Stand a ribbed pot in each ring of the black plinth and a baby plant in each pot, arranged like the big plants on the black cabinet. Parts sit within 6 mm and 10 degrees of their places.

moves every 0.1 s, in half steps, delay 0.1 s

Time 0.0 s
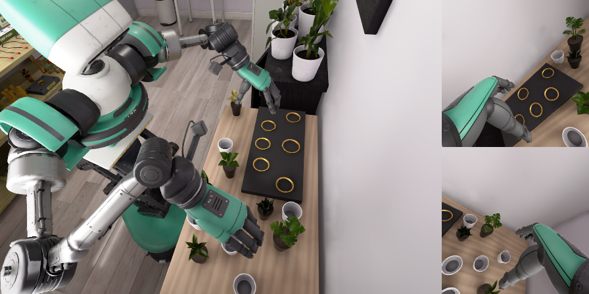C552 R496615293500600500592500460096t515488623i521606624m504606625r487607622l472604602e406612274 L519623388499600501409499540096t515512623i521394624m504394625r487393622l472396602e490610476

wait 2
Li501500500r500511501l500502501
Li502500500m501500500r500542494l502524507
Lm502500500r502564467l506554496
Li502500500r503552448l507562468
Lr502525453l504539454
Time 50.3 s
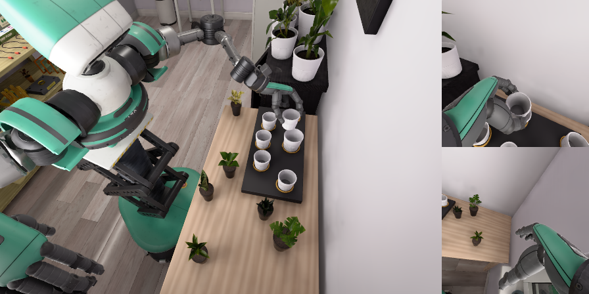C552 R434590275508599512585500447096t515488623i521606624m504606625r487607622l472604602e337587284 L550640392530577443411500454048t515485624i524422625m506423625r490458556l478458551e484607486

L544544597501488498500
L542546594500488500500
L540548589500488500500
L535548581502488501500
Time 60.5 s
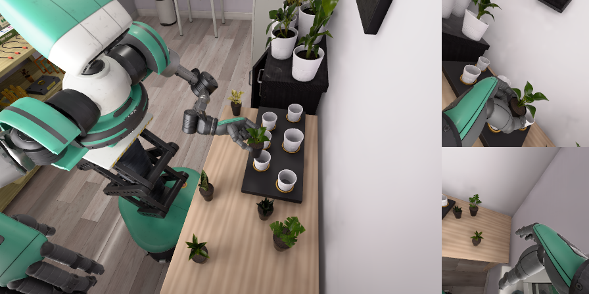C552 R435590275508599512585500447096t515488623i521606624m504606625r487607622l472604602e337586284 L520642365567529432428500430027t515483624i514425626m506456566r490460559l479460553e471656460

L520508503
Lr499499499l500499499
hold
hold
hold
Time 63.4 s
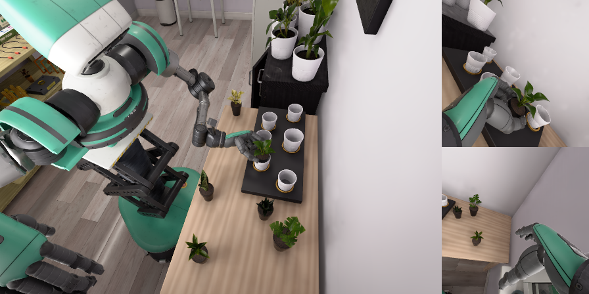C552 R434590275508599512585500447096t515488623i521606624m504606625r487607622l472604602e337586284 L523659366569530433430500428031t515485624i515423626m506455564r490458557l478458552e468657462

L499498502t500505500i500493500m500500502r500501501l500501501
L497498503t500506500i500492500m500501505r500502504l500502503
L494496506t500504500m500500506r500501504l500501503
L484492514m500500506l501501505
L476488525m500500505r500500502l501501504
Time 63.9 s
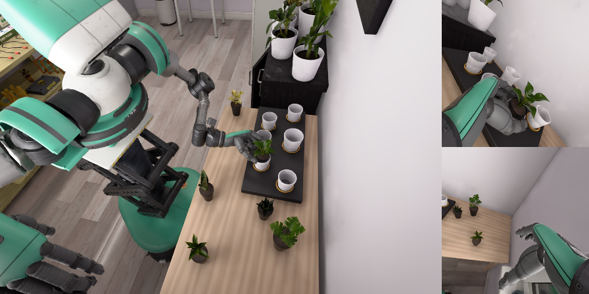C552 R434590275508599512585500447096t515488623i521606624m504606625r487607622l472604602e337586284 L523659367569530433430500428040t515491624i515416626m506456569r490459560l478460555e467657463

L468488531500504500500r500500502e495488538
L465490532500510500500r500500502e496480547
L461496526502520501500r500500502l500500501e495472560
L453504517504528501500m500500501r500500502e492466567
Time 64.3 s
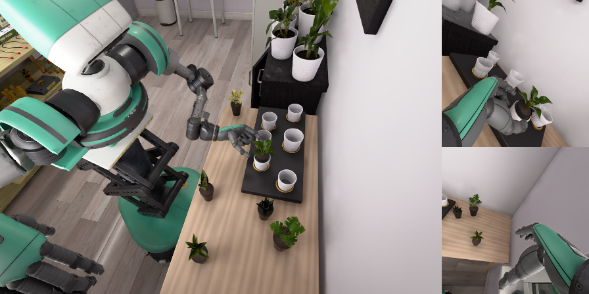C552 R434590275508599512585500447096t515488623i521606624m504606625r487607622l472604602e337586284 L517657372566530431428500430040t515491624i515415626m506456574r490459563l479461558e466655470

L449514505505536504500r500500502
L451522493507540505500l501500501
L457526482507542505500
L462524476508540503500
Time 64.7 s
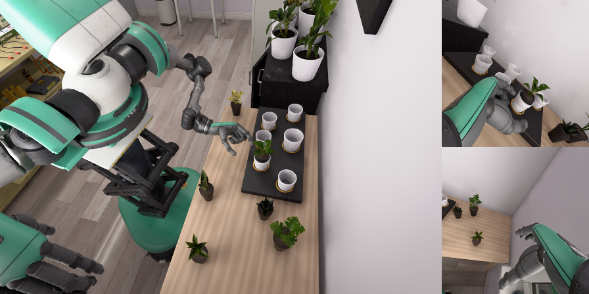C552 R434589275508599512585500447096t515488623i521606624m504606625r487607622l472604602e337586284 L506660373548534419414500449040t515491624i515415626m506456574r490459565l478461559e465648483

L464522470508540503500
L467516469508540503500
L467510469508542501500e519470513
L467502467508542501500e523470508
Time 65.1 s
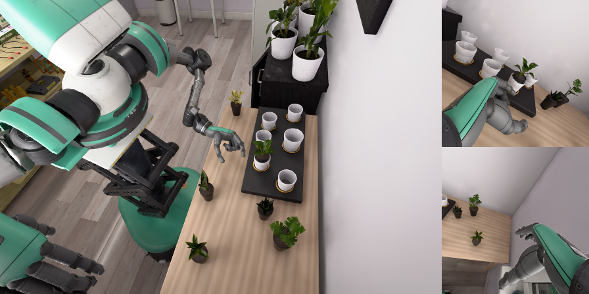C552 R434590275508599512585500447096t515488623i521606624m504606625r487607622l472604602e337586284 L498664367523539411403500475040t515491624i515415626m506456574r490459566l479461560e465643488

L467496467510540502500e522472504
L467490469511540500500e522472499
L464486470511540498500e525472494
L467486469511540498500
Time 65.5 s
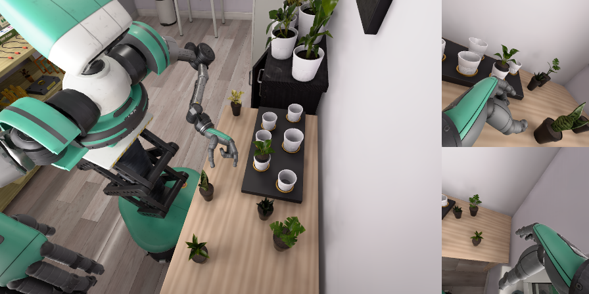C552 R434589275508599512585500447096t515488623i521606624m504606625r487607622l472604602e337586284 L490664360497545411400500504040t515491624i515415626m506456574r490459566l479461560e470637488

L471488468511538498500
L474490471511532498500
L483492483507520498500
L494496494
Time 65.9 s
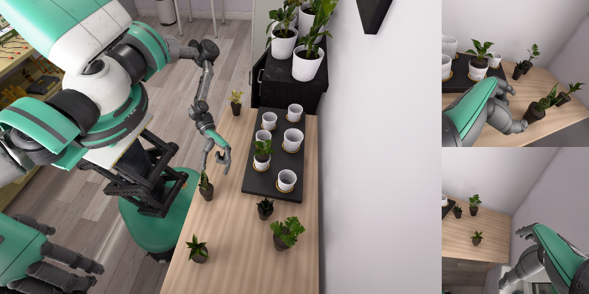C552 R434590275508599512585500447096t515488623i521606624m504606625r487607622l472604602e337586284 L483662354475552418404500529040t515491624i515415626m506456574r490459566l479461560e476633485

hold
hold
hold
hold
L494504483
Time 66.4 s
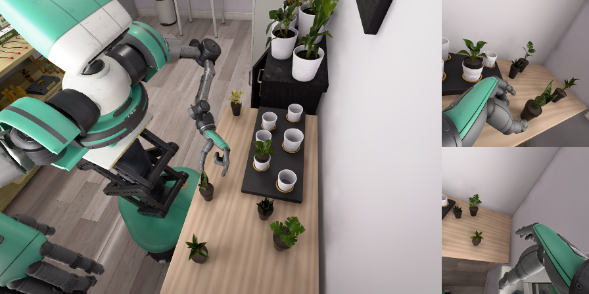C552 R434590275508599512585500447096t515488623i521606624m504606625r487607622l472604602e337586284 L482662354472553420406500533040t515491624i515415626m506456574r490459566l479461560e477632485

L490510464
L484514451
L484516450
L485514454e509530452
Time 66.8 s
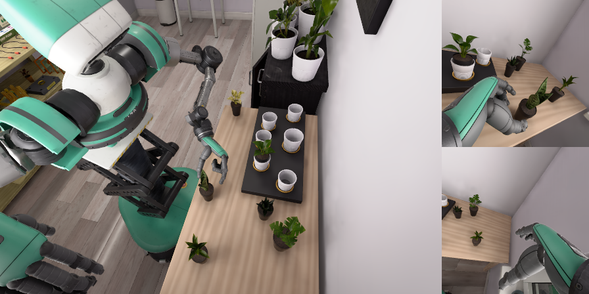C552 R434590275508599512585500447096t515488623i521606624m504606625r487607622l472604602e337586284 L479664346472553420406500533040t515491624i515415626m506456574r490459566l479461560e478637479

L488512464e508520460
L492506480
hold
hold
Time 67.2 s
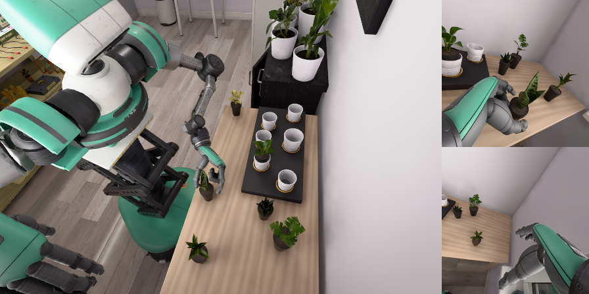C552 R434590275508599512585500447096t515488623i521606624m504606625r487607622l472604602e337586284 L477666340472553420406500533040t515491624i515415626m506456574r490459566l479461560e479642471

hold
L500498500
hold
hold
L500498500
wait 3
L501500498t500494500i500505500
L499500497t500489500i500510500
L499500497t500488500i500511500
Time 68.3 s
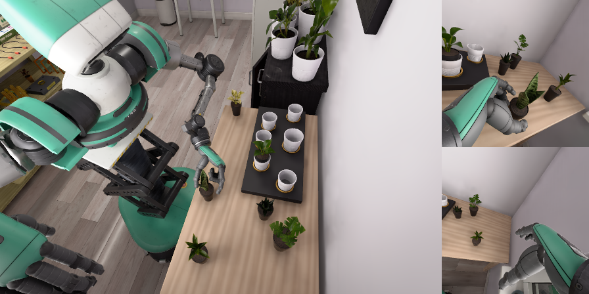C552 R434590275508599512585500447096t515488623i521606624m504606625r487607622l472604602e337586284 L478666340472553420406500533039t515490624i515416626m506456574r490459566l479461560e479642471

Lt500490500i500511500
Lt500499500i501504500m500500499l500500499
L500498500t500496499i501507498m500500497r500500497l500500497
L500484500500498500500
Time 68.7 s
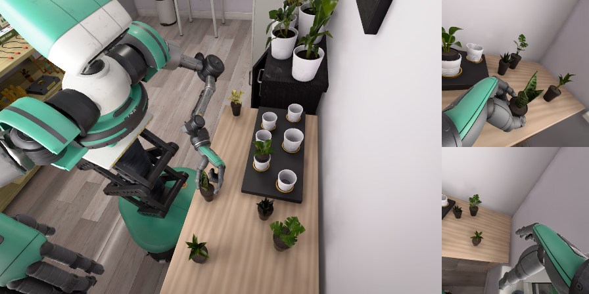C552 R434590275508599512585500447096t515488623i521606624m504606625r487607622l472604602e337586284 L477666339472553420406500533028t515483625i515424626m506456574r490459566l479461560e479642470

L502462501500494500500t500490499i500509499m500500497r500500497
L511436504500486500500t501490499i501508500m500500497r500500497l501499498
L523418506500480500500m500500497l501499498e521482484
L539406510500474500500t501492499i501509499m500500497r500500497l501499498e526476482
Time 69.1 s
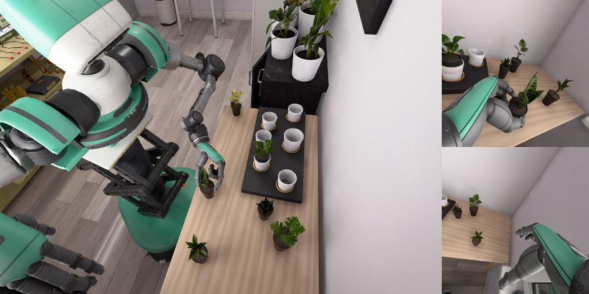C552 R434590275508599512585500447096t515488623i521606624m504606625r487607622l472604602e337586284 L479659340476553419404500528027t515483624i515425626m506456570r490459562l479461557e480641469

L554406515500470500500m500500497r500499497l500500498e526474482
L566412524500468500500e522472487
L571420532500466500500m500500497r500499498l500500498e519470494
L574428542500466500500e516468504
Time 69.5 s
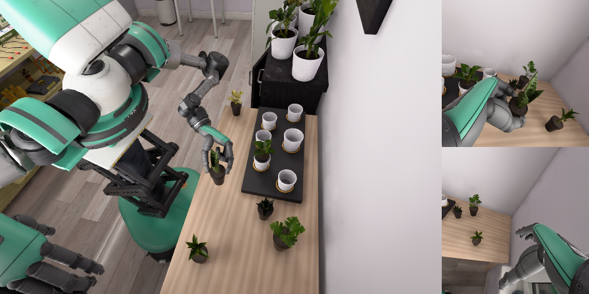C552 R434590275508599512585500447096t515488623i521606624m504606625r487607622l472604602e337586284 L490641343493553416400500508027t515483624i515425626m506456567r490459559l479460554e486636466

L575436551500466500500e511468510
L576448560500466500500e505470521
L575456568500466500500e500472530
L575468576500464500500e495474538
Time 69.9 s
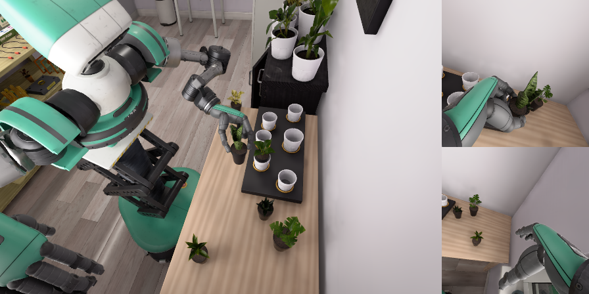C552 R434590275508599512585500447096t515488623i521606624m504606625r487607622l472604602e337586284 L506627353513553416401500484027t515483624i515425626m506456565r490458558l479460553e488629469

L572478582500464500500
L571490585501464498500
L569500587501464498500
L566508588500464500500e481482542
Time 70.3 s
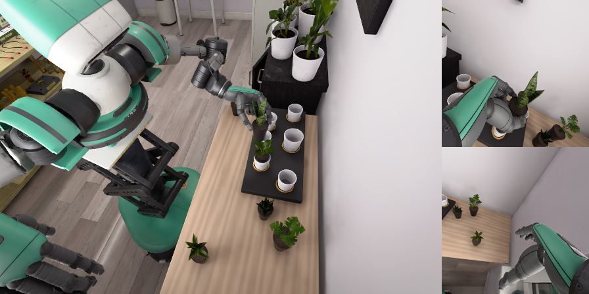C552 R434590275508599512585500447096t515488623i521606624m504606625r487607622l472604602e337586284 L522622370534553422408500460027t515483624i515425626m506456565r490458558l479460553e486625477

L567514586500462500500e482482538
L567522586500462500500
L565526585500462500500
L563532585500462500500
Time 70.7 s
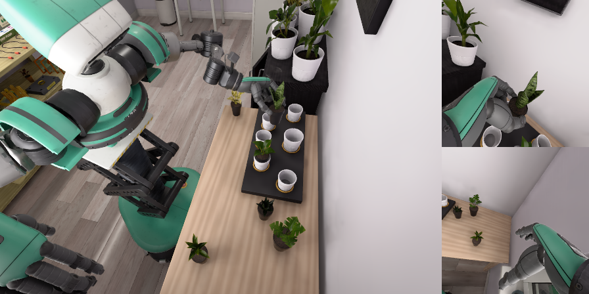C552 R434589275508599512585500447096t515488623i521606624m504606625r487607622l472604602e337586284 L537625388553553434422500438027t515483624i515425626m506456565r490458558l479460553e481621485

L564534583500460500500
L564540581500460500500e495500507
L563542578500460500500
L561542573500462500500
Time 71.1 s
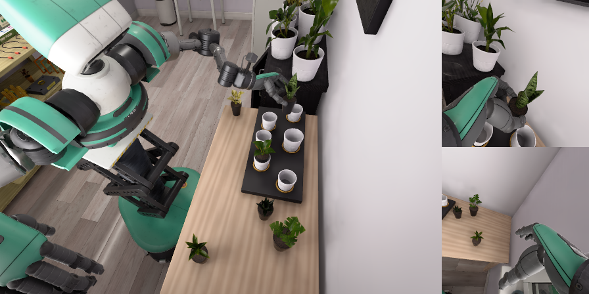C552 R434590275508599512585500447096t515488623i521606624m504606625r487607622l472604602e337586284 L550632406569553450442500419027t515483624i515425626m506456565r490458558l479460553e479621489

L553544566500466500500
L539538550500472500500
L526532535502480501500
L514518516502488501500
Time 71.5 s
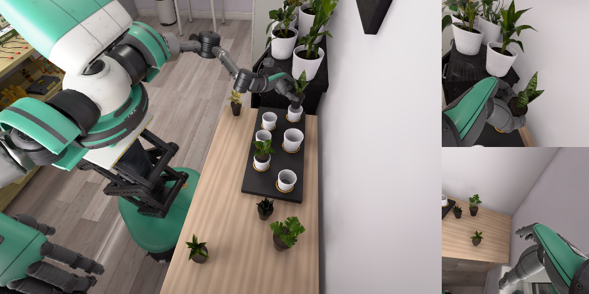C552 R434590275508599512585500447096t515488623i521606624m504606625r487607622l472604602e337587284 L562641420579553468463500407027t515483624i515425626m506456565r490458558l479460553e479624488

L505506504500496500500
hold
hold
L498512499
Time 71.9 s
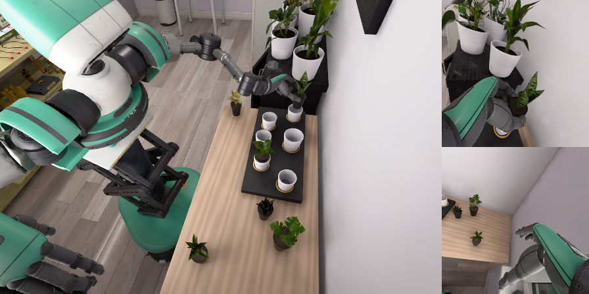C552 R434590275508599512585500447096t515488623i521606624m504606625r487607622l472604602e337586284 L564644423580553472467500405027t515483624i515425626m506456565r490458558l479460553e479625486

L498528499
L498540499
L498540499e498506499
L498542499
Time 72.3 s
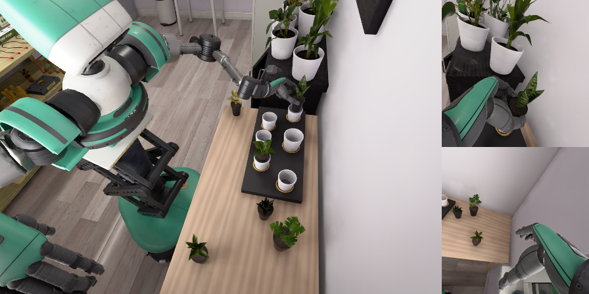C552 R434590275508599512585500447096t515488623i521606624m504606625r487607622l472604602e337587284 L563648422580553472467500406027t515483624i515425626m506456565r490458558l479460553e478627486

L500540500
L500536500
L499528502
L498516499
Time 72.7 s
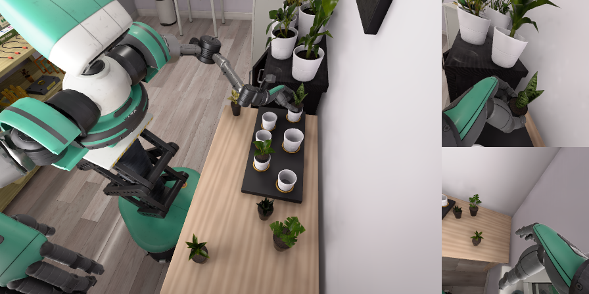C552 R434590275508599512585500447096t515488623i521606624m504606625r487607622l472604602e337587284 L563657422580553472467500406027t515483624i515425626m506456565r490458558l479460553e478629486

hold
L500500500
hold
hold
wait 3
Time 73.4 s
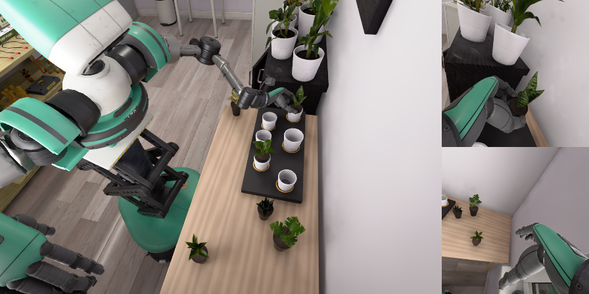C552 R434590275508599512585500447096t515488623i521606624m504606625r487607622l472604602e337587284 L563659422580553472467500406027t515483624i515425626m506456565r490458558l479460553e478629486

hold
Lt500496499i500504499
L499498502t499500500i500501500
Lt500501500i500499500
Lt500501500i500498500
Lt500502500i500498500
Lt500503500i500497500
L497498501t500508500i500492500m500500504r500500502l500500502
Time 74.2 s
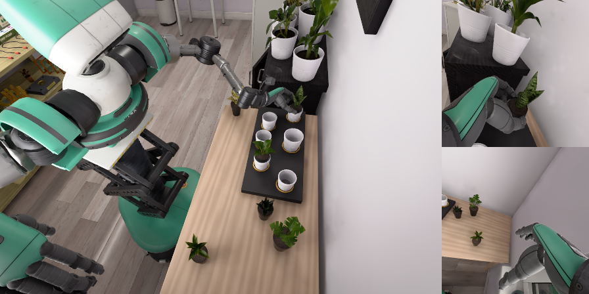C552 R434590275508599512585500447096t515488623i521606624m504606625r487607622l472604602e337587284 L563659423580553472467500405031t515485624i515423626m506456565r490458558l479460553e478629486

L493496502t500506500m500500506l500501504
L478492507m500500506r500501506l500501503
L464490510t500501500m500500505
L454486511499502497500m500500504r500501505l500500502
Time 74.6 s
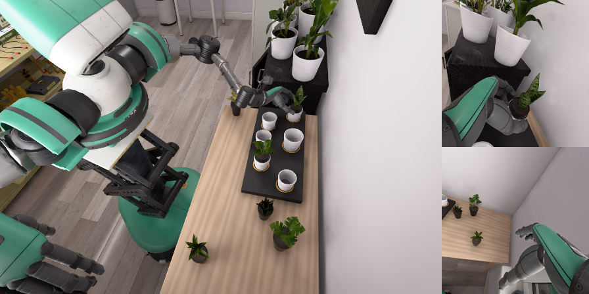C552 R435590275508599512585500447096t515488623i521606624m504606625r487607622l472604602e337587284 L560658423580553472467500406041t515491624i515415626m506456571r490459562l478461556e477629487

L445484504499504497500r500500502
L435486481498508495500r500500502
L425488454496514492500l501500502e497498503
L420490433496516492500e500522487
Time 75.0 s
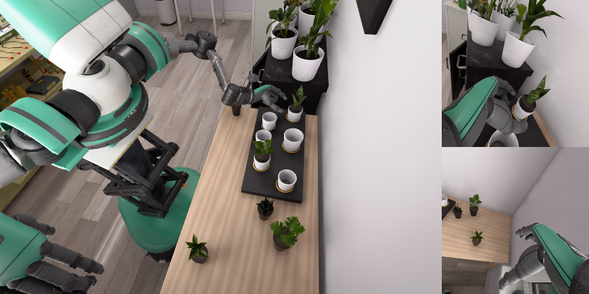C552 R434589275508599512585500447096t515488623i521606624m504606625r487607622l472604602e337587284 L548655422580550468463500407041t515492624i515415626m506456574r490459565l478461558e474626492

L420490422496516492500e496554471
L419496417498516495500l500500501e485582458
L419498417498516495500e478592449
L419502419499516497500e468594442
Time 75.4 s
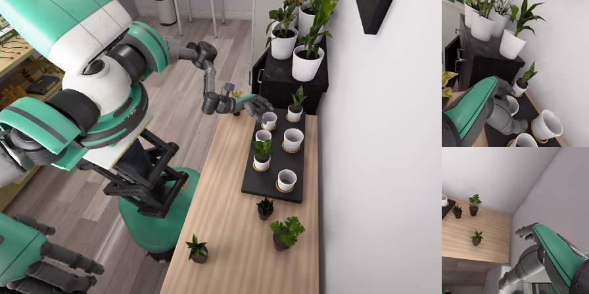C552 R434590275508599512585500447096t515488623i521606624m504606625r487607622l472604602e337586284 L531653405578546458452500412041t515492624i515415626m506456574r490459566l479461559e473635487

L417506419500516500500e457594436
L418512421500516500500e445588433
L415518422500516500500e435582434
L417524425501518503500e425574437
